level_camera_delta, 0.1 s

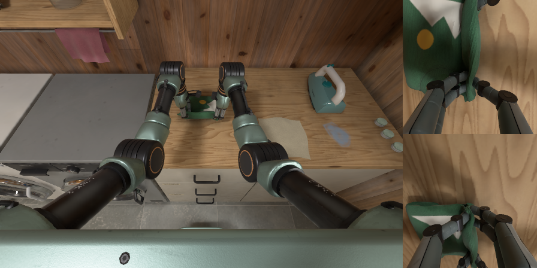R 72 613 501, -13 99 4, -4 4 -100, 0, tips 0 -8 143, 12 7 146, -12 6 145. L -67 613 506, 13 99 4, -3 5 -100, 1, tips 0 11 145, 12 -8 147, -12 -8 146. Base. Head 0 57. Camera 1530, 0 84 54, 100 0 0

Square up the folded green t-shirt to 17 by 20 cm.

R501500496499500502500t500527481i500475486m500478487 L499499496499500499499t500468479i500527484m500525486 B500500500 E500499
